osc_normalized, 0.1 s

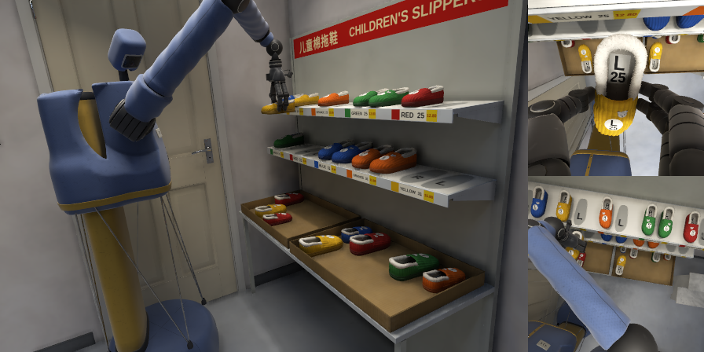R 720 -54 648, -1 1 -100, 3 -100 -1, 61, tips 0 -42 176, 15 40 178, -15 42 178. Base. Camera 171 -1548 729, 27 93 -26, 95 -31 -9

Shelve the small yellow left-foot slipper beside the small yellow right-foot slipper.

[0.067, 0.015, 0.072, -0.005, -0.002, 0.052, 0.39, 0.000, 0.000, 0.000, 0.000, 0.000, 0.000, 0.000, 0.000, 0.000, 0.000, 0.000, 0.000]
